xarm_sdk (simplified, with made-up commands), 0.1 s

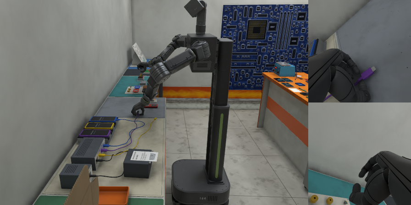R 503 -377 198, 50 -20 -84, 73 -41 54, 7, tips 15 25 91, 15 53 92, 6 37 62, -8 34 55, -18 33 50. L 472 133 -3, 0 -7 -100, -100 -1 0, 10, tips 15 -24 90, 15 -55 91, 6 -37 62, -8 -34 55, -18 -33 50. Base. Camera 291 1730 681, 4 -94 -34, -100 -4 -1
right.set_servo_cartesian([503.4, -377.3, 198.0, 147.3, -3.4, 63.0])
right.set_gripper_position(74)
right.move_thumb(14.7, 25.4, 90.6)
right.move_index(14.7, 53.3, 91.5)
right.move_middle(5.5, 36.6, 62.1)
right.move_ring(-8.2, 34.3, 55.1)
right.move_little(-18.3, 32.6, 49.9)
left.set_servo_cartesian([472.1, 133.2, -2.6, 179.9, -4.1, -89.5])
left.set_gripper_position(103)
left.move_thumb(14.6, -23.6, 90.4)
left.move_index(14.6, -55.2, 91.1)
left.move_middle(5.6, -36.9, 62.5)
left.move_ring(-8.1, -33.8, 55.1)
left.move_little(-17.9, -32.7, 49.9)
base.move(0.0, 0.0, 0.0)

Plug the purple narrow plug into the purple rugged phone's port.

right.set_servo_cartesian([503.7, -377.7, 197.7, 147.3, -3.3, 62.9])
right.set_gripper_position(76)
right.move_thumb(14.6, 25.3, 90.5)
right.move_index(15.0, 53.8, 91.6)
right.move_middle(5.5, 36.6, 62.2)
right.move_little(-18.1, 32.6, 50.0)
left.set_servo_cartesian([472.1, 133.3, -3.2, 179.9, -4.2, -89.5])
left.set_gripper_position(61)
left.move_thumb(14.5, -27.6, 90.3)
left.move_index(14.6, -52.1, 91.1)
left.move_middle(5.6, -36.9, 62.6)
left.move_ring(-7.9, -33.7, 54.5)
left.move_little(-17.4, -32.9, 49.1)
